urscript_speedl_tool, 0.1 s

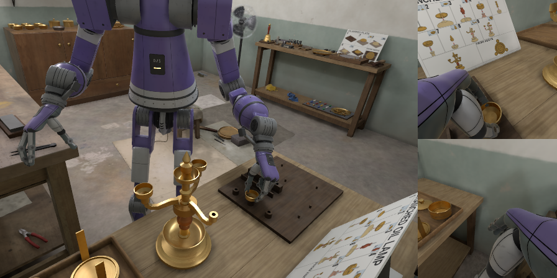R -413 439 654, 33 91 -27, -63 0 -77, 96, tips 15 -12 123, 21 106 124, 4 106 125, -13 107 122. L 177 563 670, -35 92 -20, -49 0 87, 22, tips 15 -21 124, 14 -71 125, 6 -44 67, -10 -41 59. Base. Camera 1365, 3 49 87, 100 -7 0

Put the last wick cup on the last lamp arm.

speedl(in_tool([0.000, 0.000, 0.000, 0.00, 0.00, 0.00]), a=5) # right
rq_move(0) # right
set_thumb([0.000, 0.000, 0.000]) # right
set_index([0.000, 0.000, 0.000]) # right
set_middle([0.000, 0.000, 0.000]) # right
set_ring([0.000, 0.000, 0.000]) # right
speedl(in_tool([0.027, -0.004, -0.062, 0.00, 0.00, 0.00]), a=5) # left
rq_move(237) # left
set_thumb([0.000, 0.000, 0.000]) # left
set_index([0.000, 0.000, 0.000]) # left
set_middle([0.000, 0.000, -0.009]) # left
set_ring([0.000, -0.002, -0.015]) # left
set_base([0.000, 0.000, 0.00])
